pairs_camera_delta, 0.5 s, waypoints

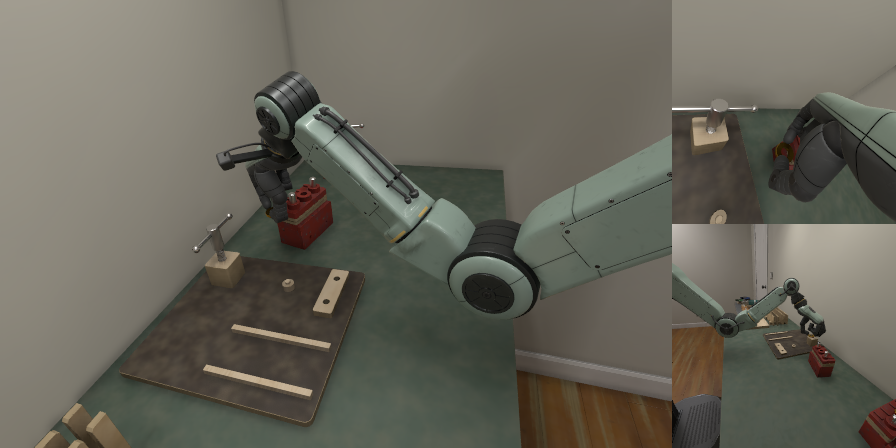R -119 -20 721, 8 83 56, -46 -47 76, 12, tips 22 34 129, 23 77 131, 8 53 76, -13 51 68. Base. Camera 1302, -9 -84 -54

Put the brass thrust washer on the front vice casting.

position x=+23 y=-100 z=+10 rotation rx=-1.8 ry=-16.2 rz=-10.6 grip=-12 thumb thumb_x=+1 thumb_y=+9 thumb_z=-4 index index_x=+2 index_y=-9 index_z=-4 middle middle_x=+0 middle_y=+1 middle_z=+0 ring ring_x=+0 ring_y=+1 ring_z=+0 | base forward=+0 left=+0 turn_left=+0.0
